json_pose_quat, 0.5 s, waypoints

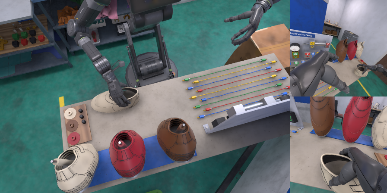R 399 -298 73, 9 44 -89, 98 -22 0, 88, tips 15 -5 125, 21 95 125, 4 102 126, -13 107 121, -28 106 101. L 391 217 379, -19 -83 -53, -96 26 -7, 96, tips 16 12 123, 21 -102 125, 3 -106 126, -13 -107 122, -27 -102 104. Base. Camera 808 -312 993, -37 10 -92, 33 94 -2
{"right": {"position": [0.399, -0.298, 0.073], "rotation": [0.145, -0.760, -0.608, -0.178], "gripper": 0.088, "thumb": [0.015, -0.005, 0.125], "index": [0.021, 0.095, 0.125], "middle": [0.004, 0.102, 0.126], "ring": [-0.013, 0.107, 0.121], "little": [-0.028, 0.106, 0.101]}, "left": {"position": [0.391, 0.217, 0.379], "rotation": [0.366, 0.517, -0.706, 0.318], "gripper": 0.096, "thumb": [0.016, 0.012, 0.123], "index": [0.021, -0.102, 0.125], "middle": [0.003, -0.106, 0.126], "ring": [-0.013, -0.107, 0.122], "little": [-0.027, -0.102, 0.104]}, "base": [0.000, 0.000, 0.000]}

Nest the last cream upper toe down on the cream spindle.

{"right": {"position": [0.398, -0.306, 0.119], "rotation": [0.193, -0.743, -0.594, -0.240], "gripper": 0.069, "thumb": [0.015, 0.015, 0.127], "index": [0.021, 0.080, 0.126], "middle": [0.004, 0.096, 0.126], "ring": [-0.013, 0.102, 0.122], "little": [-0.028, 0.105, 0.102]}, "left": {"thumb": [0.015, 0.012, 0.123], "index": [0.021, -0.105, 0.125], "ring": [-0.013, -0.106, 0.122], "little": [-0.028, -0.104, 0.102]}}
